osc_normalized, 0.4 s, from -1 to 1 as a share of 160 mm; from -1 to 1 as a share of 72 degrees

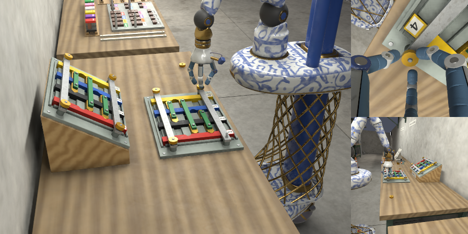R 375 107 66, 2 2 -100, 99 16 2, 34, tips 0 -25 146, 23 7 145, -19 17 146. Base. Camera 740 1559 784, -15 -85 -51, -98 18 0

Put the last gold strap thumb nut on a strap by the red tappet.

[0.002, -0.002, 0.096, -0.007, 0.000, 0.271, 0.45, 0.000, -0.008, 0.006, -0.011, 0.011, 0.005, -0.012, -0.013, 0.008, 0.000, 0.000, 0.000]
